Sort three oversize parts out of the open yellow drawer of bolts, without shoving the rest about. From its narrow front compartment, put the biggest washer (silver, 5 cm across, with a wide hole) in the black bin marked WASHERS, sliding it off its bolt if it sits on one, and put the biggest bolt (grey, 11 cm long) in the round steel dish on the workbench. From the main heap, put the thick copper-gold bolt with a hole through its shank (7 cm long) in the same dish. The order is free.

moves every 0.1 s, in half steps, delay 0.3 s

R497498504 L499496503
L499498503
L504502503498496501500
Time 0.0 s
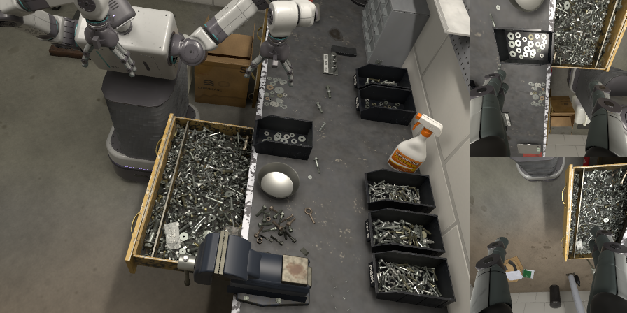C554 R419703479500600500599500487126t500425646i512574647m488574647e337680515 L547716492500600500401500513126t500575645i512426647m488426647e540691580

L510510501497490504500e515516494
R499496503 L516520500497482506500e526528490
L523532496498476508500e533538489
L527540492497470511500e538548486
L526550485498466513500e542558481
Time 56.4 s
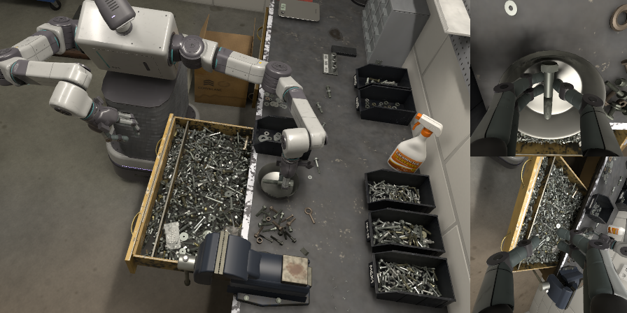C554 R435737441554582520577443529027t500477645i512521646m488522646e335717492 L567786433505600499486499401010t500514645i512486646m488487647e559745527

Lt500501500
Lt500501500i500498500m500498500
Lt500502500i500498500m500498500
Lt500503500i500497500m500497500
hold
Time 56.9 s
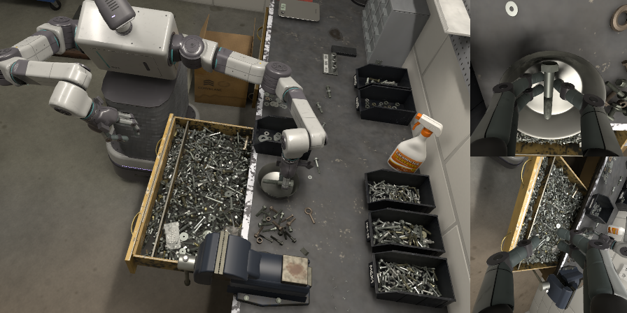C554 R435737441554582520577443529027t500477645i512521646m488522646e335717492 L567786433505600500486500401014t500516646i512485646m488485647e559745526

Li500499500
Lt500500499
hold
hold
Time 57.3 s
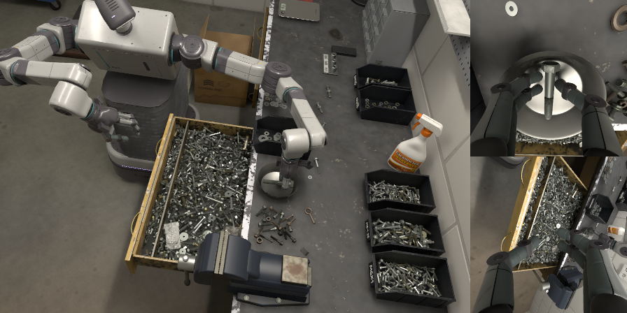C554 R435737441554582520577443529027t500477645i512521646m488521646e335717492 L567786433505600500486500401019t500519646i512482646m488483647e559745526

hold
L497468504
L495440507t500501500m500499499
L484424513i500499500
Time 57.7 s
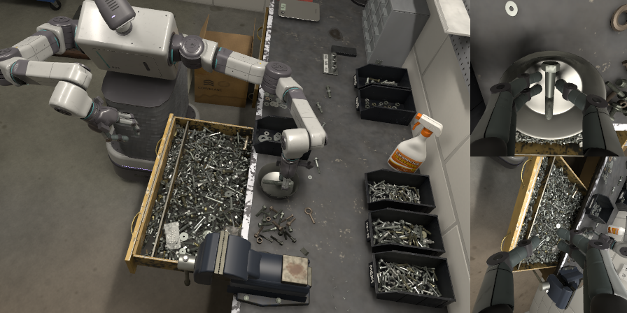C554 R435737441554582520577443529027t500477645i512521646m488522646e335717492 L567786433505600500486500401020t500519645i512482646m488482647e559745526

L470424524499500498500t500501501m500499500
L445444542498500497500
L426466560499502494500
L415480566499502494500
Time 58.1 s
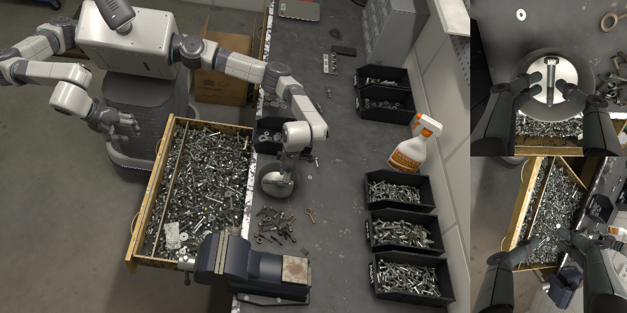C554 R435737441554582520577443529027t500477645i512521646m488522646e335717492 L566776434505600500486500401021t500520645i512482646m488482646e559744525

L412486568499502494500
L417496569499502494500
L422506573499502494500
L432524575501502490500
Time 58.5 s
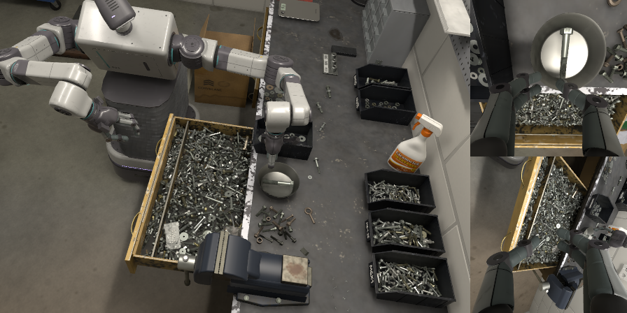C554 R435737441554582520577443529027t500477645i512521646m488522646e335717492 L551768445509600498485499401022t500520646i512481646m488481647e561741534

L439540580503502485500
L448554579504500482500e503494530
L459562578504500482500
L464566575504502482500
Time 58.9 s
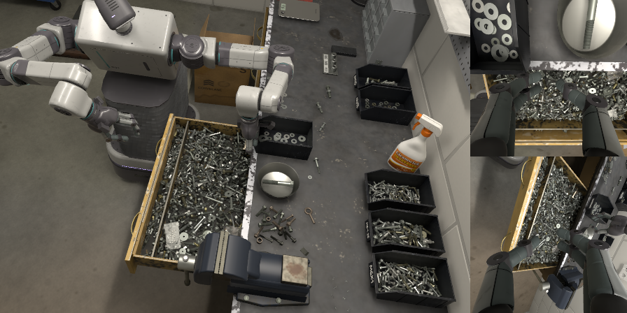C554 R435737441554582520577443529027t500477645i512521646m488522646e335717492 L534770460516599497484500401022t500520646i512481646m488481647e563737544

L467562571505502484500
L471552559504502486500
L481536545501500490500
L490518526502500495500
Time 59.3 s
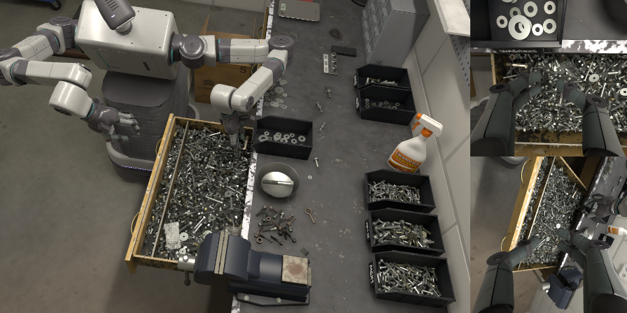C554 R435737441554582520577443529027t500477645i512521646m488522646e335717492 L525784477531595499483504402022t500520646i512481646m488481647e563734553

L496502509
hold
L498496501
hold
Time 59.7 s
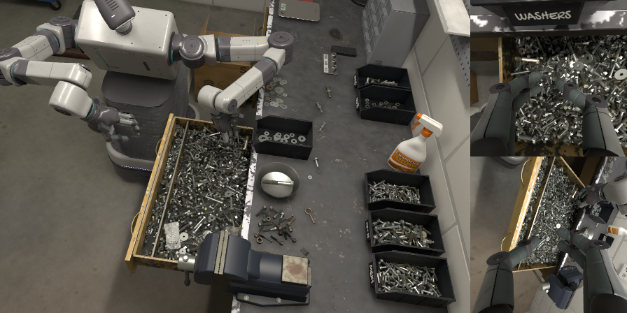C554 R435737441554582520577443529027t500477645i512521646m488522646e335717492 L521793486538592500483507402022t500520646i512481646m488481647e563733554

hold
L514516513502502492500t500501500i500498501m500499500
L532538524506504483500
L543550531508506477500i500499500
L544554533508506477500t500501500m500499500
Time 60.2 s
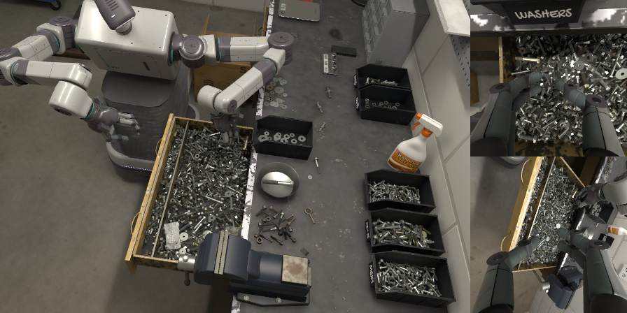C554 R435737441554582520577443529027t500477645i512521646m488521646e335717492 L521793486539592501483508402022t500520646i512481646m488481647e563733554

L535552526505504481500
L523544517503502489500
L512538509
L507532505
